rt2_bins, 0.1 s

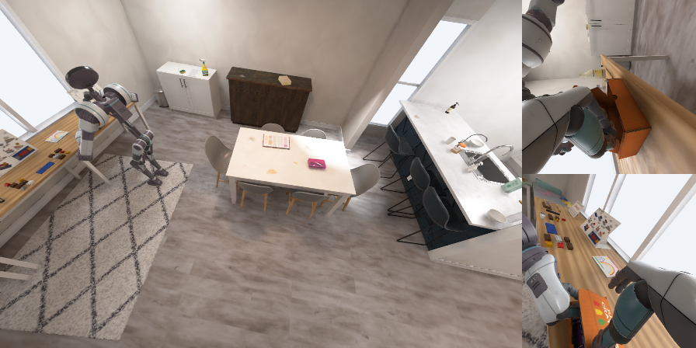R 668 -160 177, 1 14 -99, 75 66 10, 100, tips 21 -2 153, 30 118 155, 6 118 154. L 663 -98 80, 84 -14 -52, 12 99 -7, 0, tips 20 -42 152, 30 -55 152, 6 -60 154. Base. Camera -1713 1361 1660, 4 -61 -79, -98 -17 8

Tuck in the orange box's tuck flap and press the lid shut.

0 128 128 127 128 128 128 38 128 128 128 128 128 128 128 128 128 128 128 128 128 128 128 255 128 128 128 128 128 128 128 128 128 128 128 128
